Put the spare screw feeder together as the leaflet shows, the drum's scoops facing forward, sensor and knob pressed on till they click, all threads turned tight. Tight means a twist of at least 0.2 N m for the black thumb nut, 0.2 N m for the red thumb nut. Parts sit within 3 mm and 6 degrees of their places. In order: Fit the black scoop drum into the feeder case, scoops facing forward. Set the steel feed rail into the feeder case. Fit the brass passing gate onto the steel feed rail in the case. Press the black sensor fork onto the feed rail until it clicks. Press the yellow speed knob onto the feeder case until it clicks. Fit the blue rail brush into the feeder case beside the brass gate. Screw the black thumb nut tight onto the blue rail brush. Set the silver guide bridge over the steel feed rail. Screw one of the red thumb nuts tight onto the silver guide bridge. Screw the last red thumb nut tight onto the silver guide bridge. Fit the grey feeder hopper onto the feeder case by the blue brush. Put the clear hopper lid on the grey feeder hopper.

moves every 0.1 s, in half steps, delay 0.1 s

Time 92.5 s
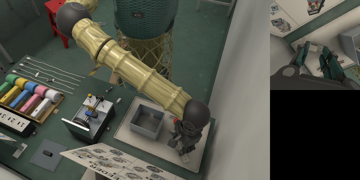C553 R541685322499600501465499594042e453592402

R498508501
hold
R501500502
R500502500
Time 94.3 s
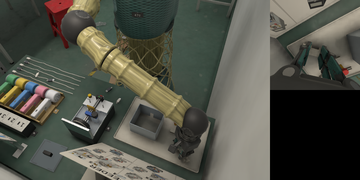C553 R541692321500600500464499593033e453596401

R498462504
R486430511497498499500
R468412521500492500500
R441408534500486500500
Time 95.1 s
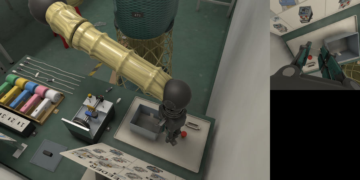C553 R521666333501600499449501586033e423575410

R388474563501472502500
R387480564503472501500
R385486565503472501500e402530533
R385494565501470502500e405532538
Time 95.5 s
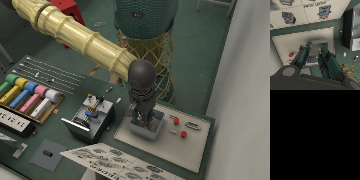C553 R497661346501600499432501573033e398570421

R385500565501470502500e410532542
R385502565502472503500e412536545
R387506564502472503500e415542546
R391516564503472501500
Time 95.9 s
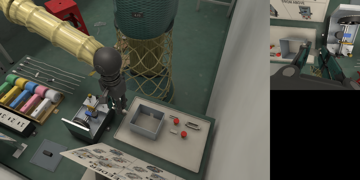C553 R472660359500600499418501557033e374572436

R400522558503476501500
R427524542501482502500
R458524527501490502500
R483522511
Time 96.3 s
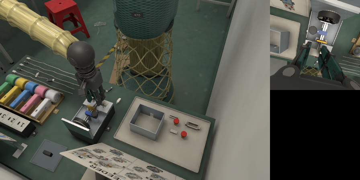C553 R454665369501600499410501543032e361576447

R496516505501498502500
R499508503
R502504503
hold
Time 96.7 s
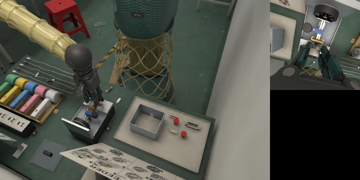C553 R452668370500600500409500542033e360577447

hold
R501504502
R501510502
R502518503
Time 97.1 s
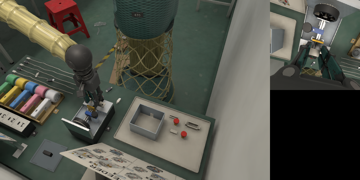C553 R452669370500600500409500542033e360577447

R502522503
R502520503
R501516502
R501510502
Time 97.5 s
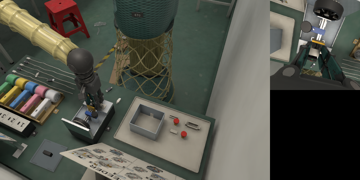C553 R452673370500600500409500542033e361579446

hold
hold
R504502502500500500510
R504502502500500500506
hold
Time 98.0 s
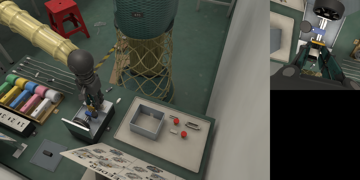C553 R453673370500600500409500542040e361579446

R501500502
hold
hold
hold
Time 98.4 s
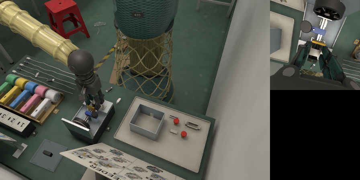C553 R453673370500600500409500542039e361579446

R502482503
R506464501500496500500
R527450497498486501500e530506466
R552448492500474500496
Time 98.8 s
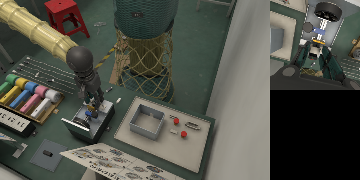C553 R455667370500600500408500538039e362576446

R587460487500456500500
R611476480500442500500
R627494479501436502500
R631506477500434500500e606540400
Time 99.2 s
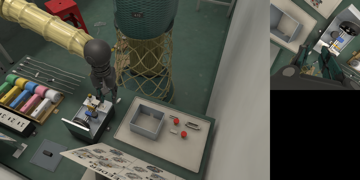C553 R476661366500600500400500500035e377573433

R629516478500434500500e605554405
R624524479499434498500
R624528479499434498500
R627530479499434498500
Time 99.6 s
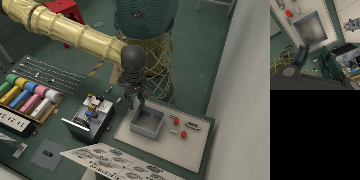C553 R503665361500600501412500452035e398578418

R627534479497436499500
R622536478497438499500
R614538481499440498500
R602536484499446498500
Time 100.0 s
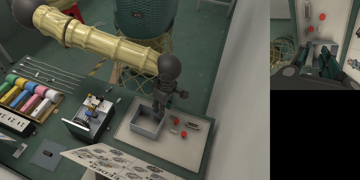C553 R529672356499600501444500417035e422586407

R572532489497462499500e571568470
R543522493497476499500
R517512496
R504504499499498498500
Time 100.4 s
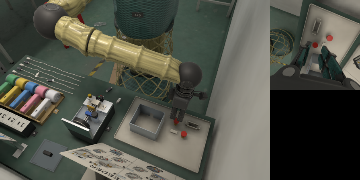C553 R540677354499600500462500407035e432591404

hold
hold
R499516503
R499532503
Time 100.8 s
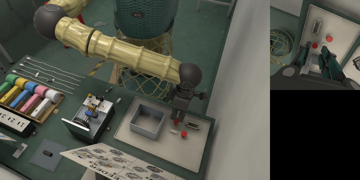C553 R540678354500600500462500408035e432592404

R502548503
R501554502
R501546502
R501530502
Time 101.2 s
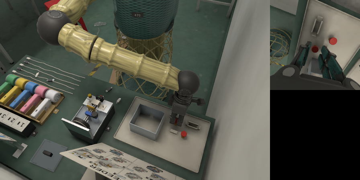C553 R540689354500600500462500408035e433597403

hold
R499504503
R499500503500500500477
hold
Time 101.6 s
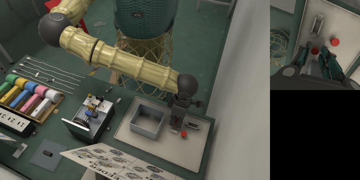C553 R540691354500600500462500408033e433598403

hold
hold
hold
hold
R501480502
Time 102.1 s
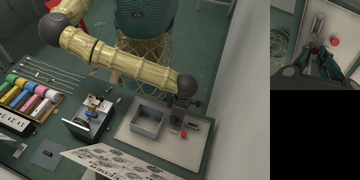C553 R540691354500600500462500408022e433598403

R499456503500498500500
R487422506500488500500
R470398510500474500500
R443390515500454500500
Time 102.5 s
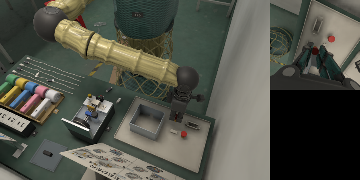C553 R537676355500600500471500404022e428590405

R420398521500436500500
R401416524501420502500e412504526
R389432527501410502500e406524528
R383454529501406502500e396548532
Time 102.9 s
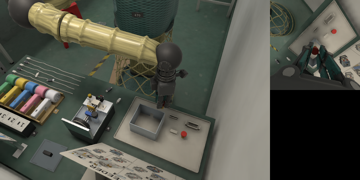C553 R517657359501600499526499404022e407583413

R381466530502404503500e405548533
R383480529502404503500
R384486528501406502500
R387494528501406502500
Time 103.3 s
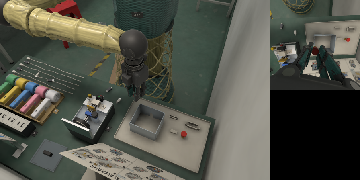C553 R492651365501600499582499443022e384587424

R387500528501408502500
R389508527499410503500e430550546
R389516527499410503500e435552547
R390524526502410503500e439548549
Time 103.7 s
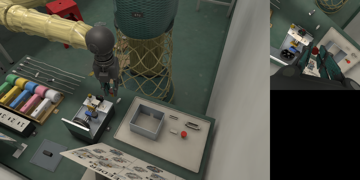C553 R468652370501600499600499508022e364593438

R397532524501416502500e447550547
R404544524501422502500e455554541
R429548520501440502500
R460544512501466502500
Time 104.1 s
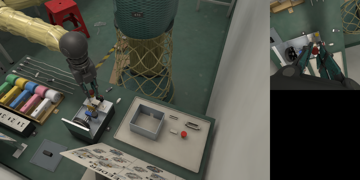C553 R447661374501600500580499560022e351600452

R487532506499486503500
R499520503
R502510503
hold
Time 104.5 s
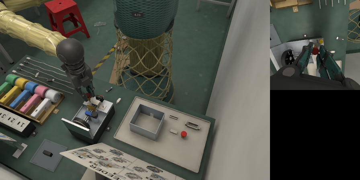C553 R445666375500600500576500564022e349602453

hold
R503500501
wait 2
R504506502
R504512502498500501500
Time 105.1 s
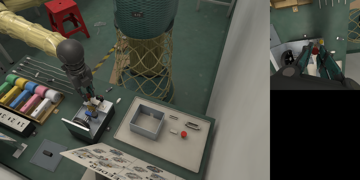C553 R445666374500600500577500564022e349603453

R504516502
R501516502
R501514502
R501510502
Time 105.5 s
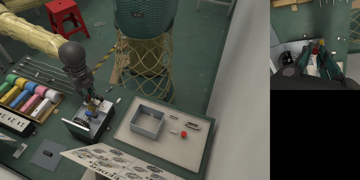C553 R445669374499600499577501564022e349604453

hold
hold
R501502502500542500500e519518474
R502500503500584500500
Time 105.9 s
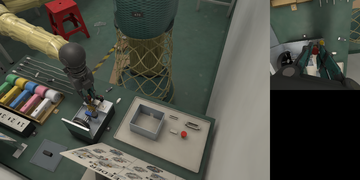C553 R445670374499600499584501555022e350604453

R502500503500602500500
R502500503500602500500e519510474
R502500503500602500500
R504500502500602500500e517514475
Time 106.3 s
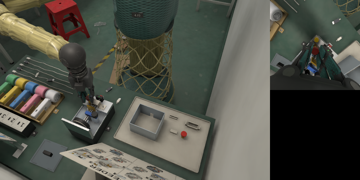C553 R445670374499600500598501483022e350603453

R504500502500602500500
R504500502500602500500e517514475
R504500502500602500500
R501500502500602500500e517514475
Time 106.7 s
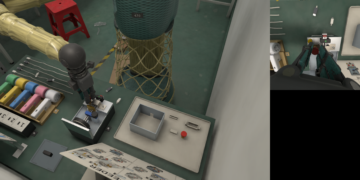C553 R445670374499600501559501419022e350602452

R501500502500602500500
R503500501500602500500
R503500501498602501500e519512474
R503500501498602501500
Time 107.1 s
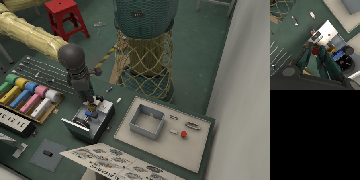C553 R445670374500600501487501401022e350602453

R503500501499602498500
R503500501499602498500e515510479
R503500501498602501500
R503500501498604501500e517514475
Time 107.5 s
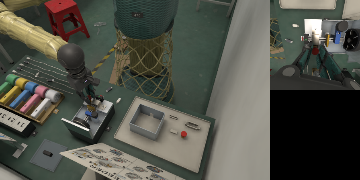C553 R445670374501600501422501437022e350600453

R503500501499602498500
R503500501497602499500
R503500501498602501500e517510475
R503500501500602500500
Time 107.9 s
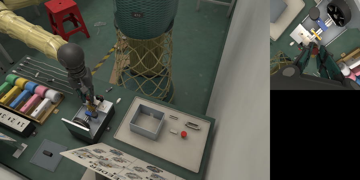C553 R445670374501600500400501509022e350600454

R501500502500602500500
R501500502500602500500e517510475
R503500501500604500500
R503500501500602500500e521512470
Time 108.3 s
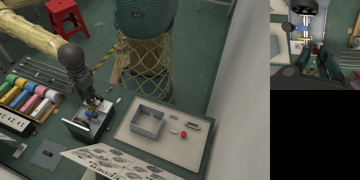C553 R445670375501600499434501575022e350598454

R503500501500602500500
R501500502500602500500
R501500502500602500500e517508475
R501500502500592500500
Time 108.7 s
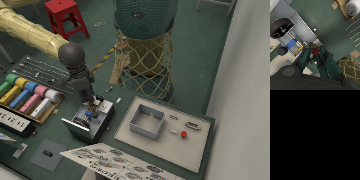C553 R445670375500600499504501600022e350597454

R501500502500556500500
R501500502500520500500
hold
hold
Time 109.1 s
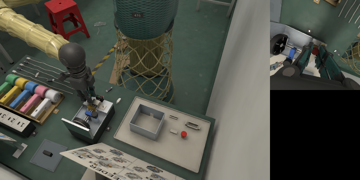C553 R445670375500600499529501596022e350596453

R501500502498500501510
R501500502498500501508
hold
hold
